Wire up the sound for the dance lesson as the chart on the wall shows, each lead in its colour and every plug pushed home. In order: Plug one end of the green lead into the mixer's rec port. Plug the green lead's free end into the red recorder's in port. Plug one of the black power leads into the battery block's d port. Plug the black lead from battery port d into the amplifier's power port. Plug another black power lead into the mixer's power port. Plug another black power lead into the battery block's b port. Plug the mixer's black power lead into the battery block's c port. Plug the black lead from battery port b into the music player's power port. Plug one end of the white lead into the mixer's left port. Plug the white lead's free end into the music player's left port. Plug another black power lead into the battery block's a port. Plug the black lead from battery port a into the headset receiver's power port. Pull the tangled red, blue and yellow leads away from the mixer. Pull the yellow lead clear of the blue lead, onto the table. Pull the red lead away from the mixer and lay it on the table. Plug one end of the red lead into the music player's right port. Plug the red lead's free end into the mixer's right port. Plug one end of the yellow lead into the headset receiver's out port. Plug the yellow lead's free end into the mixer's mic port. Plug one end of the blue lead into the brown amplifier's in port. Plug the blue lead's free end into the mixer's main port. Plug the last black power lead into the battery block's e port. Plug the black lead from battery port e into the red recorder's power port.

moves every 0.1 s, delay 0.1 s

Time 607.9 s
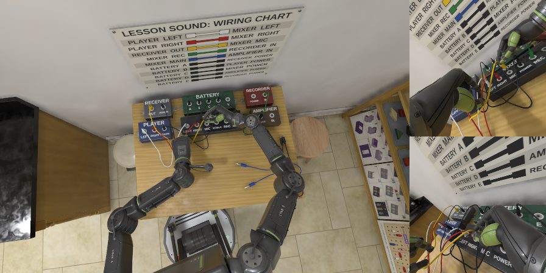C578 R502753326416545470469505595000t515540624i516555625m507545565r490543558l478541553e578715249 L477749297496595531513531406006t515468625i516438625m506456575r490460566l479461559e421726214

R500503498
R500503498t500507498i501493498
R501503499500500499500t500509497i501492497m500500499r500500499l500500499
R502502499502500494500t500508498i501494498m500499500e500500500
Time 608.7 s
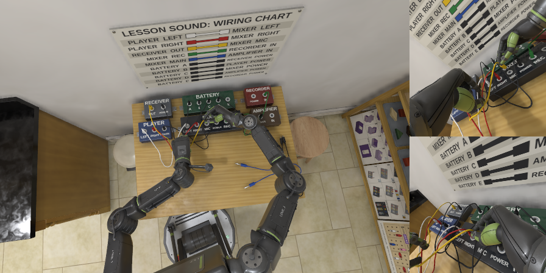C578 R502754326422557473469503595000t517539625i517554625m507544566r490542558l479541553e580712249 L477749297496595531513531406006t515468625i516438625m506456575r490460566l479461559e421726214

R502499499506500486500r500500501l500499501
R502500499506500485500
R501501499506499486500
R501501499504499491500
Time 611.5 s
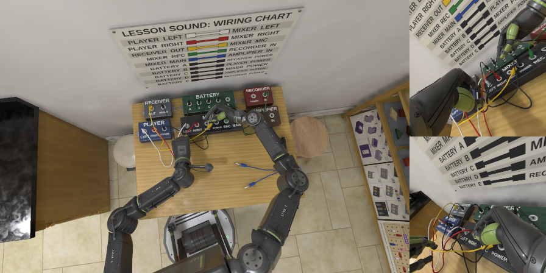C578 R504749325421550466467513594000t515542624i517553625m507544565r490542558l479541552e580710250 L477749297496595531513531406006t515468625i516438625m506456575r490460566l479461559e421726214

Rt502511496i502490496r500501499
Rt502512496i502489496
Rt501509497i501491497m500501498r500501498l500500498
R499497498t500503499i500497499 L498498498
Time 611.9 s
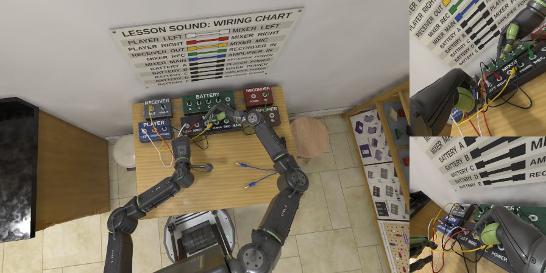C578 R504749325421550466467513594000t515543624i517553625m507545564r490543557l478542552e580710250 L477749297496595531513531406006t515468625i516438625m506456575r490460566l479461559e421726214

R499492498502499496500t501500499i500500499m500499501r500499501l500500501 L491494493500500498500e488495500
R498488497504497491500t500494500i499505500m499499504r500499504l501498505 L481490488499500497500e474491499
R497486496507495485500t500490500i499508501m499498510r500497509l501497508 L470488482498500495500e465495492
R496487495509493481500i499508501m500499506r500498505l500499504 L462488476498500493500e459501483
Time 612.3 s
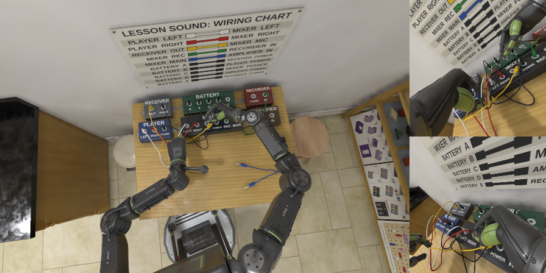C578 R504747324427558465466512593000t515539624i516556625m506544565r490542559l478540554e581707251 L472746294499595530514530406006t515469625i516438625m506456575r490460566l479461559e415724213

R495487495512492477500m500500503r500500502l500500502 L453487471497501492500e455507473
R494490493514491474500m500500502r500500502l500500502 L447487468497501491500
R494491492515491473500m500499503r500499503 L444487467497500490500
R494493492517491473500m500500503r500499503 L444488467497500490500
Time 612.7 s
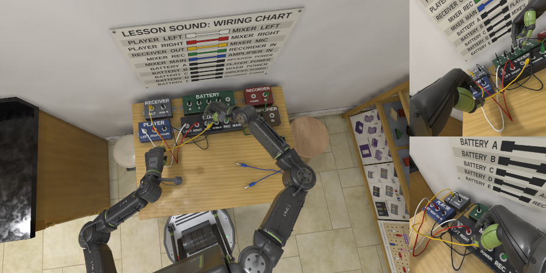C578 R504744323457585472458509590006t515532624i516562626m506544572r490541564l478539558e581697254 L452741281512596527517525405006t515469625i516438625m506456575r490460566l479461559e395726202

R495495492518490473500l501500501 L444489466496501490500
R495497492519490473500t501501500 L444489466496501490500
R494500492520490473500 L444489466497501490500e458481443
R494502491520490474500 L443490466497501490500e462475439
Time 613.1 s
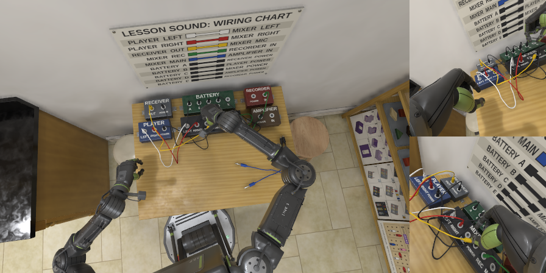C578 R503743320498600494448504585006t515532624i516562626m506544574r490540566l479539559e578690257 L428736266526594522519518403006t515469625i516438625m506456575r490460566l479461559e375724180

R495503490521490475500 L443491466497500490500e470472439
R495505490522490475500 L444491466497500490500e476468438
R497509491522491477500 L445492466496501490500
R497512492522491479500 L445492466496501490500
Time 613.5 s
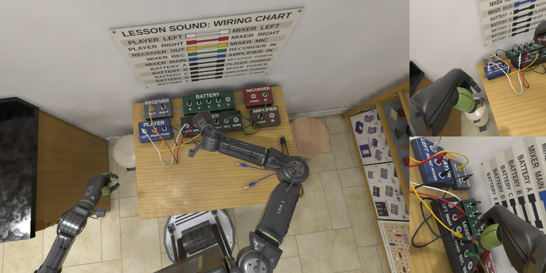C578 R502745318533590527437500578005t515533624i516562626m506544574r490540566l479539559e573689260 L404732251540590519521511403006t515469625i516438625m506456575r490460566l479461559e361712153

R498513493519492482500 L446493467497501490500
R499514494516494485500e487508505 L446493467497500490500
R499515495513495490500e490509503 L452494470498500490500
R499515496509496493500 L459496474498501491500
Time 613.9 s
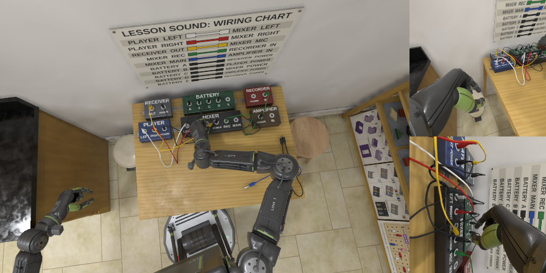C578 R502750316549569553429497570005t515533624i516562626m506544574r490540566l479539559e568693262 L380729237553584515522504402006t515469625i516438625m506456575r490460566l479461559e358695131

R501514498505498495500 L470499480498501494500
R502512499503499498500 L479501486499501496500
R501507499 L489501492
R501502500500500500500 L498500496499500499500
